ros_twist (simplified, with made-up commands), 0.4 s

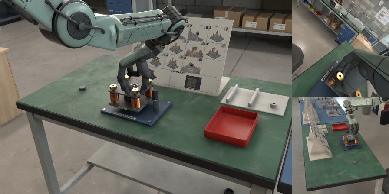R 615 93 112, 0 0 -100, -42 91 0, 30, tips 20 32 149, 30 80 150, 8 81 150, -13 49 80. Base. Camera 18 -589 565, 60 64 -47, 71 -71 -5

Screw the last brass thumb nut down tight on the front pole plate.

twist: {linear: {x: -0.001, y: 0.002, z: 0.001}, angular: {x: 0.01, y: -0.01, z: 0.00}}
gripper: {position: 0.030}
thumb: {thumb_x: 0.000, thumb_y: 0.000, thumb_z: 0.000}
index: {index_x: 0.000, index_y: 0.000, index_z: 0.000}
middle: {middle_x: 0.000, middle_y: 0.000, middle_z: 0.000}
ring: {ring_x: 0.000, ring_y: 0.000, ring_z: 0.000}
cmd_vel: {linear: {x: 0.000, y: 0.000}, angular: {z: 0.000}}
